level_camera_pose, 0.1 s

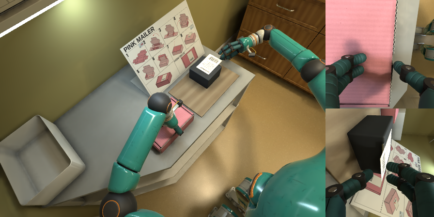R 233 705 657, -91 25 -32, -19 -96 -20, 21, tips 0 -20 145, 12 19 147, -12 19 147. L -33 701 280, 11 99 7, 70 -2 -72, 46, tips 0 31 145, 12 -30 146, -12 -34 146. Base. Camera 792, -9 88 46, 99 10 0
R558676414409525468481404480021t500500500i500500500m500500500 L492675320511599507570498428046t500500500i500500500m500500500 B500500500

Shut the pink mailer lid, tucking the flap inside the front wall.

R556676413409525468481404479021 L492677320513599504569494428054t500505501i500494501m500499501
